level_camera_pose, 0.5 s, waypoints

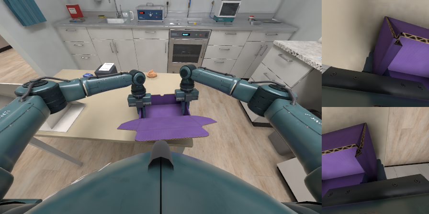R 131 462 380, 3 94 -34, 100 0 9, 9. L -102 474 360, 3 96 -27, 100 0 10, 13. Base. Head 0 49. Camera 1294, 0 75 66, 100 0 0
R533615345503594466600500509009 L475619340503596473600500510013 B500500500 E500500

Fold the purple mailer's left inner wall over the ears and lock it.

R532620345503593464600500510004 L474622339502594466600501510012 E501500
